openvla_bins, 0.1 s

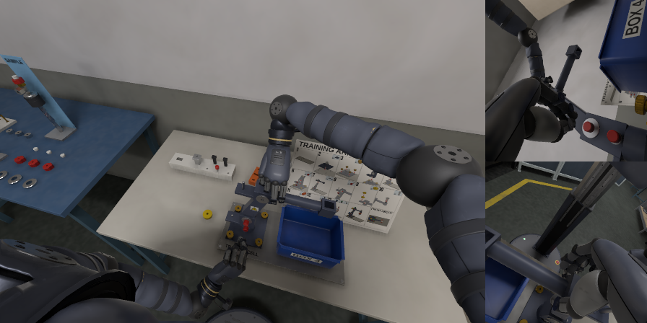R 104 82 576, 7 68 73, -25 72 -65, 42, tips 15 18 124, 23 75 125, 6 76 126, -10 41 71, -21 39 59. L -6 260 664, 26 -77 58, -67 29 68, 0, tips 16 -43 124, 24 -52 125, 6 -51 125, -10 -41 60, -22 -40 54. Base. Head 19 48. Camera 790, 0 -66 -75

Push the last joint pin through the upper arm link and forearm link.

128 123 122 128 128 128 109 128 128 128 128 128 128 128 128 128 128 128 128 128 128 128 128 128 128 128 128 128 0 128 128 128 128 128 128 128 128 128 128 128 128 128 128 128 128 128 128 128 128
